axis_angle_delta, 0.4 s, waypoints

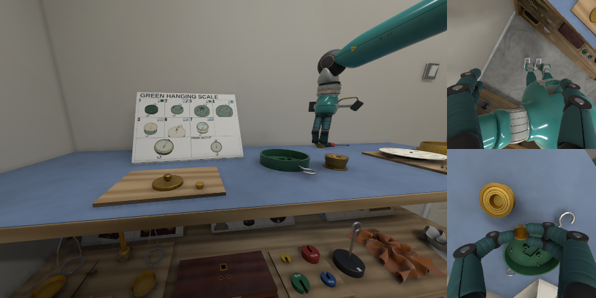R 332 -604 82, -1 0 -100, -18 98 0, 17, tips 0 -19 130, 12 15 131, -12 15 131. L 302 217 398, 0 0 -100, 0 -100 0, 126, tips 0 75 145, 12 -74 147, -12 -74 147. Base. Head -40 13. Camera 171 -60 174, 75 -63 -22, -64 -77 0

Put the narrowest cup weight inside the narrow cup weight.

right position: -3.5 -5.1 -1.8; rotation: -0.75 -0.66 0.04 0.5; gripper: 0.2; thumb: 0.0 0.7 -0.3; index: 0.0 -0.6 -0.2; middle: 0.0 -0.5 -0.2
left position: 0.0 0.0 0.0; rotation: 0.54 -0.76 0.36 0.1
base: 0.0 0.0 0.0
head: 0.1 0.0
